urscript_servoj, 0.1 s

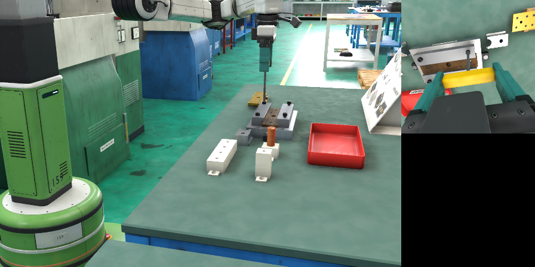R joints -71 81 78 113 -86 -105 136, 711 107 180, 0 0 -100, -6 100 0, 83. Torso joints 394. Base. Camera 911 -1238 398, -28 91 -31, 96 29 -1
servoj([-1.2340, 1.4127, 1.3600, 1.9693, -1.5015, -1.8256, 2.3766])
rq_move(30)
set_torso([0.394])
set_base([0.000, 0.000, 0.0000])

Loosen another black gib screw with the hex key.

servoj([-1.2385, 1.4305, 1.3822, 1.9682, -1.5104, -1.7991, 2.1413])
rq_move(56)
set_torso([0.393])
set_base([0.000, 0.000, -0.0002])
